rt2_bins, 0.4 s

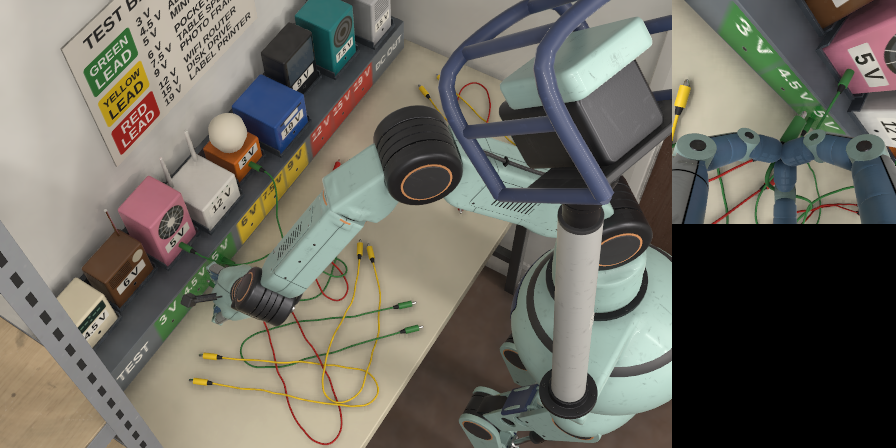R 506 339 129, 62 -16 -77, 16 -94 31, 1, tips 0 -10 133, 6 3 131, -8 6 133. Base. Camera -164 806 1541, 34 -41 -84, -83 -55 -7

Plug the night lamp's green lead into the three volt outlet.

0 128 132 130 128 128 128 254 128 128 128 128 128 128 128 128 128 128 128 128
